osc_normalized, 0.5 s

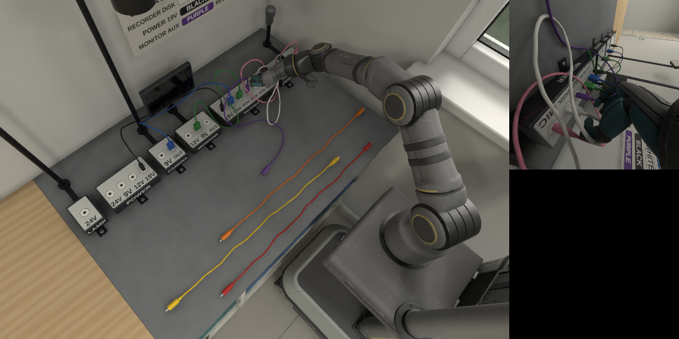R 688 -68 882, 77 -5 -63, 9 100 3, 14, tips 14 21 91, 14 58 92, 5 37 62. Base. Camera 213 452 1655, 29 -34 -90, -69 -72 5

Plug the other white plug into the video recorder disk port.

[-0.368, 0.011, 0.389, 0.000, 0.000, 0.000, 0.61, 0.001, 0.003, -0.007, 0.000, 0.000, 0.000, 0.000, 0.000, 0.000, 0.000, 0.000, 0.000]
